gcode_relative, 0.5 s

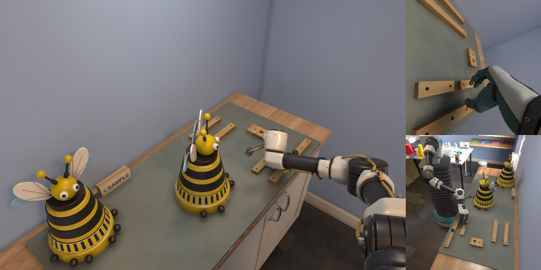R 276 -787 83, -29 -29 -91, 51 -85 11, 34, tips 14 22 125, 24 71 125, 6 71 125, -10 40 66, -21 39 60. Base. Camera 221 181 928, 28 -72 -63, -94 -35 -1

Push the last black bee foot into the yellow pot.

G91 G1 X-53.0 Y-32.2 Z-2.7 A-12.2 B10.3 C3.4 S34.0
